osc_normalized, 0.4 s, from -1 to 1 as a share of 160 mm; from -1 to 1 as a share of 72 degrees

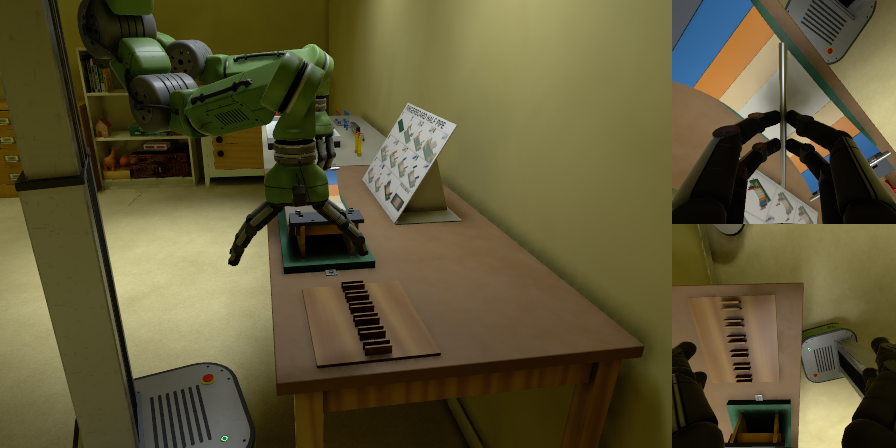R 240 -500 940, 0 -2 -100, -97 25 0, 126, tips 19 -96 131, 18 96 132, -18 96 133, -18 -96 132. L 447 -33 938, -1 0 -100, -49 87 1, 3, tips 19 8 146, 18 -10 146, -18 -10 146, -18 9 146. Base. Camera 28 -1123 1259, 37 85 -37, 92 -40 0

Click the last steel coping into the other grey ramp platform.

[-0.001, -0.001, 0.000, 0.000, 0.000, 0.000, -1.00, 0.000, 0.000, 0.000, 0.000, 0.000, 0.000, 0.000, 0.000, 0.000, 0.000, 0.000, 0.000, -0.138, -0.540, 0.053, 0.002, 0.007, -0.316, 1.00, 0.000, 0.000, 0.000, 0.000, 0.000, 0.000, 0.000, 0.000, 0.000, 0.000, 0.000, 0.000, 0.000, 0.000, 0.000]
